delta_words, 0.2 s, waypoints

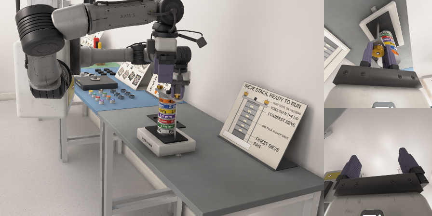R 16 238 1075, 0 100 0, 12 0 -99, 94. L 92 453 1653, 0 100 0, -98 0 20, 27. Base. Camera 721, 2 30 95, 100 -5 0

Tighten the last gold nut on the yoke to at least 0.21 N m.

R right 0 L up 1 cw 28 close 12
